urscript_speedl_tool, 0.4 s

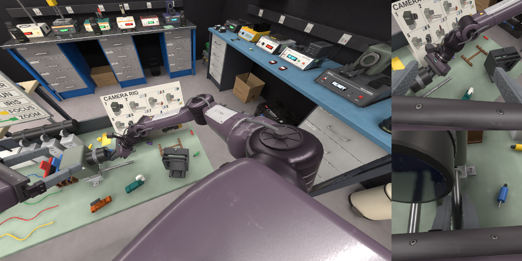R -435 623 320, -74 61 -29, -36 0 93, 14. L -355 312 153, 29 53 80, 93 3 -36, 110. Base. Camera 677, 0 78 63, 100 0 0

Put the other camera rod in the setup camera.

speedl(in_tool([0.015, 0.000, 0.019, 0.00, 0.00, 0.00]), a=5) # right
rq_move(255) # right
speedl(in_tool([0.000, 0.000, 0.000, 0.00, 0.00, 0.00]), a=5) # left
rq_move(0) # left
set_base([0.000, 0.000, 0.000])
